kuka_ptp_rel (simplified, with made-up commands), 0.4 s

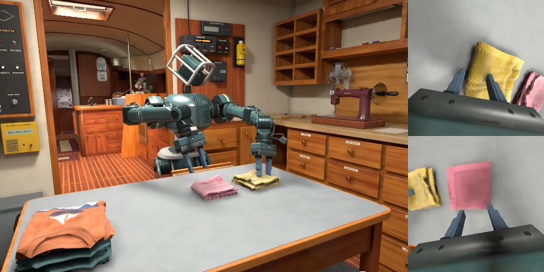R joints 93 33 -90 61 -84 76 17, 642 -218 884, 23 20 -95, 19 -97 -16, 51. L joints 86 1 -84 30 85 -72 44, 684 50 829, 25 -18 -95, 23 -95 23, 48. Torso joints 272. Base. Camera 1568 -624 1165, -89 42 -16, 43 90 -2

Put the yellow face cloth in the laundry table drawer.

R: PTP_REL {A1 -1.99, A2 -8.36, A3 0.89, A4 -19.84, A5 0.41, A6 -2.46, A7 -1.74}
L: PTP_REL {A1 -0.66, A2 -0.25, A3 0.01, A4 -0.49, A5 -0.29, A6 0.62, A7 -0.27}
